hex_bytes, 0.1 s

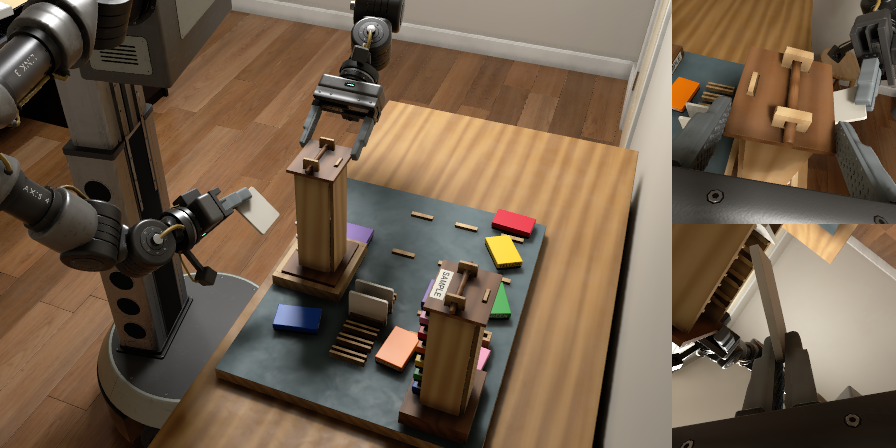R -158 731 944, 59 15 79, -59 76 29, 4. L -10 667 1001, -34 47 -81, -92 0 39, 81. Base. Camera 1756, 0 64 77, 100 0 0

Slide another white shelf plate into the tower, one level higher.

7FC8528968507D0672FFF8008008008008008005AA800800800
